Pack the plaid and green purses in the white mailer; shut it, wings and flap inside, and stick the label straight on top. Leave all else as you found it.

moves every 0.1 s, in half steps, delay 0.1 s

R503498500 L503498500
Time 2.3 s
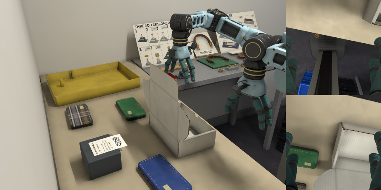C527 R538603501500600500558500418112t519434631i519566631m481566631r481434631e586557560 L583607424500600500442500582112t519566631i519434631m481434631r481566631e638565372

R503494500 L503496500
R503484500e498486499 L503486500e499486502
R504470501e500472500 L503470500e499472502
R504454501e500456500 L503452500e499456502
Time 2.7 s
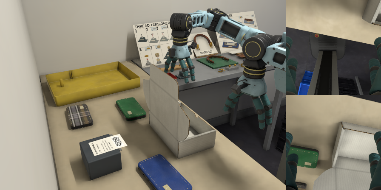C527 R538601501500600500558500418112t519434631i519566631m481566631r481434631e586555560 L582605424500600500442500582112t519566631i519434631m481434631r481566631e638563373

R504438501e498446499 L506438499e499446502
R504432501e498440499 L506432499e499438502
R503432500e498438499 L503432500e499436502
R503434500e498438499 L503434500e499436502
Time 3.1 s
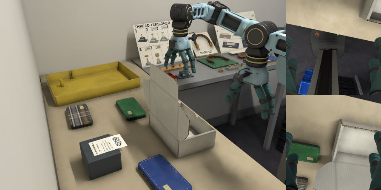C527 R538592501500600500558500418112t519434631i519566631m481566631r481434631e586549560 L583596424500600500442500582112t519566631i519434631m481434631r481566631e638556373

R503438500e498438499 L503438500e499440502
R504438501e498438499 L503438500e499440502
R506438499e500438500 L503440500e499440502
R506436499e498438499 L503438500e499438502
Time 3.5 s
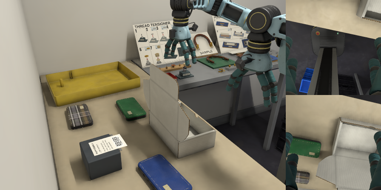C527 R538582501500600500558500418112t519434631i519566631m481566631r481434631e586539559 L583586424500600500442500582112t519566631i519434631m481434631r481566631e638546373

R504438498e498440499 L504438498e499440502
R503440500e498442499 L504440498e499442502
R503446500e498446499 L504446498e500446500
R504456501e499450502 L503458500e500452500
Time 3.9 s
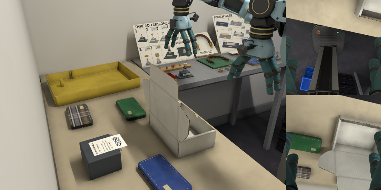C527 R538571501500600500558500418112t519434631i519566631m481566631r481434631e586527559 L583575423500600500442500582112t519566631i519434631m481434631r481566631e638534373

R504472501 L503472500
hold
hold
hold
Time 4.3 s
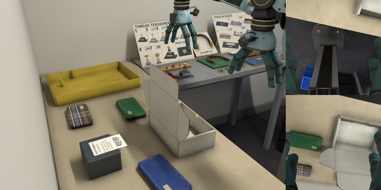C527 R538568501500600500558500418112t519434631i519566631m481566631r481434631e586523560 L582572423500600500442500582112t519566631i519434631m481434631r481566631e638530372

hold
B500497502
B501491508
B502482515
B502473522
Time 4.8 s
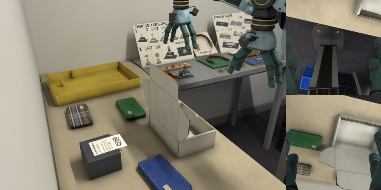C527 R537568500500600500559500419112t519434631i519566631m481566631r481434631e584523560 L582572423500600500441500581112t519566631i519434631m481434631r481566631e638530373

B503465529
B504459535
B505453540
L503500500 B506448543
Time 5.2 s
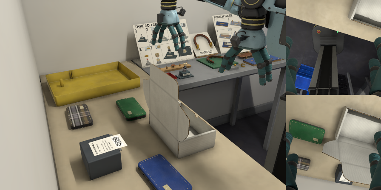C527 R522568499500600500567500426112t519434631i519566631m481566631r481434631e562523564 L575572428500600500433500574112t519566631i519434631m481434631r481566631e636530384

B507445546
B507443548
B507442549
B507443548
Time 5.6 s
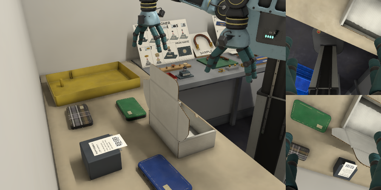C527 R504568496500600500576500435112t519434631i519566631m481566631r481434631e541523564 L566572431500600500424500565112t519566631i519434631m481434631r481566631e633530394

B506445546
B506448544
B505453540
B504459534
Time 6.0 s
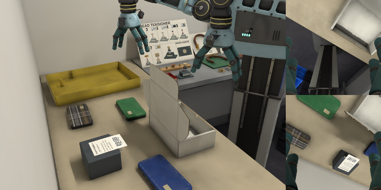C527 R486568490500600500584500445112t519434631i519566631m481566631r481434631e513523562 L556572434500600500416500555112t519566631i519434631m481434631r481566631e628530405

B503466528
B503474523
B502482516
B501491508
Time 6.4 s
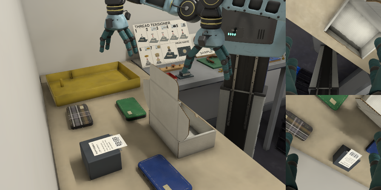C527 R476568484501600500588500453112t519434631i519566631m481566631r481434631e493522558 L550572435500600500412500547112t519566631i519434631m481434631r481566631e623530413

hold
hold
hold
hold
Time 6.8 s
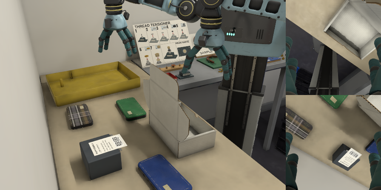C527 R476568484500600500588500453112t519434631i519566631m481566631r481434631e492522558 L550572434500600500412500547112t519566631i519434631m481434631r481566631e623530414

hold
hold
hold
hold
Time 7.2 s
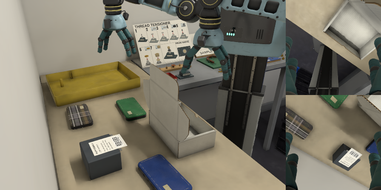C527 R475568484501600500588500453112t519434631i519566631m481566631r481434631e492523558 L550572435500600500412500547112t519566631i519434631m481434631r481566631e623530414

R477528512500486500500
R446560525500474500500
R419584535500464500500
R413594540499460502500
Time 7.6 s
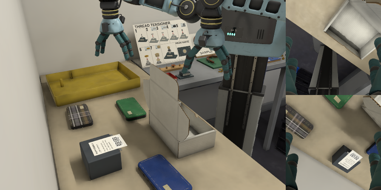C527 R471573486501600500592499460112t519434631i519566631m481566631r481434631e492524559 L550572434500600500412500547112t519566631i519434631m481434631r481566631e623530414

R412596541500458503500
R413594540500458503500
R413594540500458503500
R410596540500458503500
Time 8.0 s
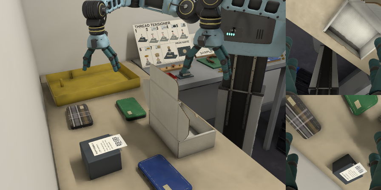C527 R456589492502600500598498482112t519434631i519566631m481566631r481434631e492526559 L550572435500600500412500547112t519566631i519434631m481434631r481566631e623530414

R410598540500458503500
R410598540499458504500
R410596540499458504500
R412596541501458506500
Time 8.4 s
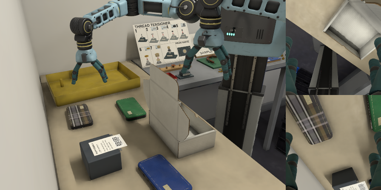C527 R439606498502600499600498508112t519434631i519566631m481566631r481434631e489538556 L550572435500600500412500547112t519566631i519434631m481434631r481566631e623530414

R416598539502458504500
R424606536502462504500
R446616525502472504500
R469620516502482504500
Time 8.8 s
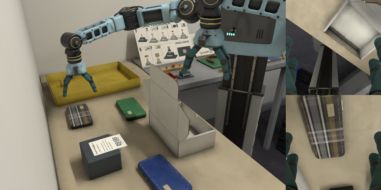C527 R427621503501600499596499527112t519434631i519566631m481566631r481434631e488551550 L550572435500600500412500547112t519566631i519434631m481434631r481566631e623530414

R488590508
R499550504
R503518503
hold
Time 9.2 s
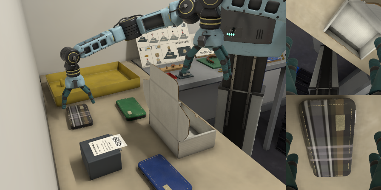C527 R424634505501600500594500533112t519434631i519566631m481566631r481434631e488560544 L550572434500600500412500547112t519566631i519434631m481434631r481566631e623530414

hold
hold
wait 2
R506496502
hold
